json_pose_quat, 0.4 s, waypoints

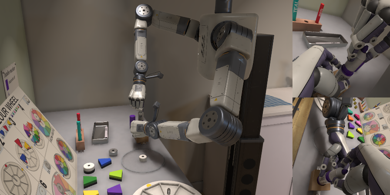R 408 6 143, 0 1 -100, 12 99 1, 11, tips 16 29 124, 16 65 125, 6 45 63, -10 43 56, -22 42 51. L 408 9 77, -13 -89 -44, -99 15 0, 12, tips 15 -30 123, 15 -68 125, 7 -45 63, -11 -43 56, -22 -42 51. Camera 386 1118 568, 0 -95 -30, -100 0 0
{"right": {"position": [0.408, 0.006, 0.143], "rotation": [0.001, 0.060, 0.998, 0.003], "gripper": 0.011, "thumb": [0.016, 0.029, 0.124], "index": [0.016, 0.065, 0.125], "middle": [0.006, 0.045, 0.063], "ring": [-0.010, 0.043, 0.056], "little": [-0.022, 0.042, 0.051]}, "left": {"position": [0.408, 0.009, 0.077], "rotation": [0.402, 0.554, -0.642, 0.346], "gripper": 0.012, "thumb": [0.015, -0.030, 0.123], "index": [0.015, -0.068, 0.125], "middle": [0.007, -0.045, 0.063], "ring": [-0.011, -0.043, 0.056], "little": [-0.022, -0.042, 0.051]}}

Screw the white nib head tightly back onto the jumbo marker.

{"right": {"position": [0.409, 0.005, 0.142], "rotation": [0.001, 0.259, 0.966, 0.001], "gripper": 0.000, "thumb": [0.016, 0.036, 0.122], "index": [0.016, 0.058, 0.123], "middle": [0.006, 0.045, 0.064], "little": [-0.021, 0.041, 0.051]}, "left": {"position": [0.407, 0.010, 0.076], "rotation": [0.402, 0.553, -0.642, 0.347], "gripper": 0.000, "thumb": [0.019, -0.065, 0.107], "index": [0.025, -0.022, 0.099], "middle": [0.007, -0.044, 0.063]}}
